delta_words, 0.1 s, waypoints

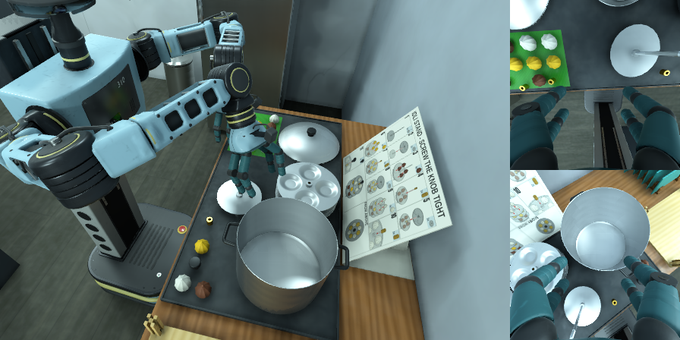R 42 498 427, 34 86 -37, -73 -1 -68, 77, tips 19 -46 131, 19 48 132, -19 47 132, -19 -47 132. L -46 571 680, 0 100 -1, -27 -1 -96, 77, tips 19 46 131, 19 -47 131, -19 -47 131, -19 48 131. Base. Camera 1556, 4 74 67, 100 -5 0

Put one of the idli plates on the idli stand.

R right 90 down 60 away 90 tipnear 12 ccw 16 tipright 16 close 44t500522500i500476500m500476500r500524500 L right 30 down 60 away 180 tipaway 1 close 35t500482500i500517500m500517500r500483500 B500500500
